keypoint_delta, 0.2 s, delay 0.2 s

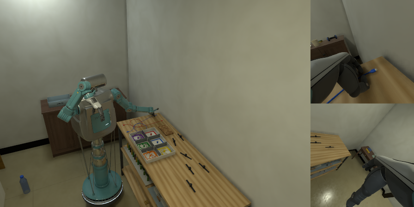R -374 767 1274, 0 100 0, 73 0 -68, 96, tips 15 -12 123, 21 106 124, 4 106 125. L 21 1404 2371, 41 88 24, 47 3 -88, 5, tips 18 -33 106, 18 -61 108, 6 -44 74. Base. Camera 1406, 1 46 89, 100 -3 0

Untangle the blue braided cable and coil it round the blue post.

R500500500 L500509500500501500500500500t500500501i500500500m500500500 B500500500
